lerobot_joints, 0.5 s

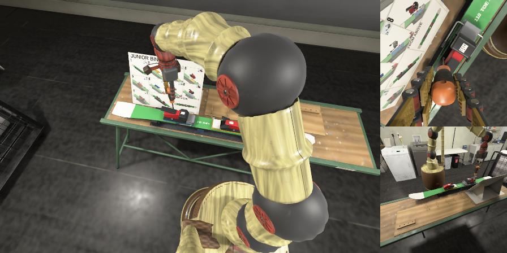R joints -36 14 24 82 1 60 95, 521 359 249, -1 1 -100, -86 -50 0, 31. Torso joints 254. Base. Camera 40 204 867, 46 6 -89, 14 -99 0
{"j1.pos": -35.7, "j2.pos": 13.5, "j3.pos": 23.7, "j4.pos": 82.3, "j5.pos": 1.1, "j6.pos": 60.0, "j7.pos": 94.9, "grip.pos": 23, "t1.pos": 254.1, "forward.pos": 0.0, "left.pos": 0.0, "turn_left.pos": 0.0}

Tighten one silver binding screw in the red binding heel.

{"j1.pos": -36.2, "j2.pos": 13.0, "j3.pos": 24.0, "j4.pos": 83.0, "j5.pos": 0.3, "j6.pos": 59.1, "j7.pos": 161.1, "grip.pos": 16, "t1.pos": 254.0, "forward.pos": -0.2, "left.pos": 0.2, "turn_left.pos": 0.0}
